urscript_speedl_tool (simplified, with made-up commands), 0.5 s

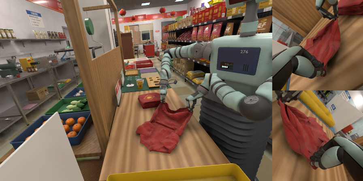R 149 431 810, -7 100 -7, -39 -9 -92, 0, tips 11 31 105, 18 38 104, 4 40 105. L 287 429 679, -5 100 -5, 99 5 11, 0, tips 12 -32 105, 17 -41 105, 2 -38 106. Base. Camera 1333, -4 37 93, 99 10 0

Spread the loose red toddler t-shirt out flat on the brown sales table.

right: speedl(in_tool([0.016, -0.042, 0.075, -0.06, -0.01, 0.00]), a=5)
right: rq_move(255)
right: set_thumb([0.000, 0.000, 0.000])
right: set_index([0.000, 0.000, 0.000])
right: set_middle([0.000, 0.000, 0.000])
left: speedl(in_tool([0.029, 0.034, 0.077, 0.03, -0.03, 0.04]), a=5)
left: rq_move(255)
left: set_thumb([0.000, 0.000, 0.000])
left: set_index([0.000, 0.000, 0.000])
left: set_middle([0.000, 0.000, 0.000])
set_base([0.000, 0.000, 0.000])
